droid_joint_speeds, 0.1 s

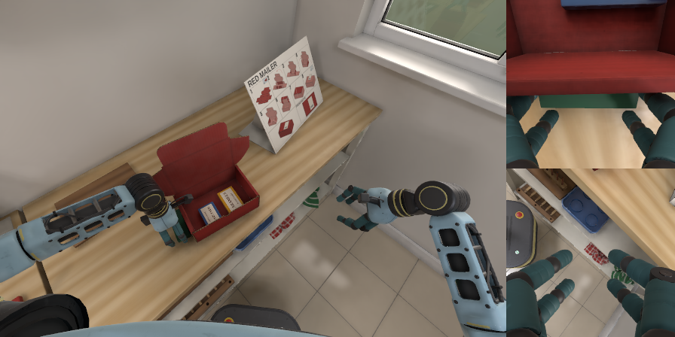R joints -7 29 3 116 57 -86 10, 418 -220 127, 24 50 -83, 96 0 28, 36, tips 19 -26 131, 19 26 131, -19 27 131, -19 -27 131. L joints 11 59 -45 111 49 -77 79, 355 280 25, 0 0 -100, -80 -59 0, 96, tips 19 54 130, 19 -58 130, -19 -45 132, -19 45 132. Torso joints 798. Base. Head 6 54. Camera 126 8 689, 58 6 -81, 10 -99 0

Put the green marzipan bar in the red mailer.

[0.00, 0.00, 0.00, 0.00, 0.00, 0.00, 0.00, 0.67, 0.000, 0.000, 0.000, 0.000, 0.000, 0.000, 0.000, 0.000, 0.000, 0.000, 0.000, 0.000, 0.11, 0.30, 0.24, 0.62, 0.35, -0.40, 0.14, 0.28, 0.000, 0.000, 0.000, 0.000, 0.000, 0.000, 0.000, 0.000, 0.000, 0.000, 0.000, 0.000, 0.000, 0.000, 0.000, 0.00, 0.00, 0.00]
